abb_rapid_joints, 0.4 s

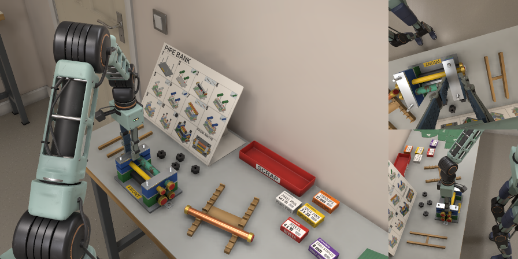R joints -29 38 8 98 -6 45 46, 454 292 110, -1 0 -100, 12 99 0, 29. Torso joints 426. Base. Camera -139 -493 974, 59 51 -63, 66 -75 0
MoveAbsJ [-28.8,37.7,7.6,98.0,-6.4,45.2,46.3], vmax, fine, tool0;
g_MoveTo 29.3;
Set_torso [425.9];
Set_base [0.0,0.0,0.0];

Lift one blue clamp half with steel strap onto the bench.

MoveAbsJ [-28.6,35.8,8.0,92.0,-5.7,53.1,45.5], vmax, fine, tool0;
g_MoveTo 0.0;
Set_base [0.0,0.1,0.0];
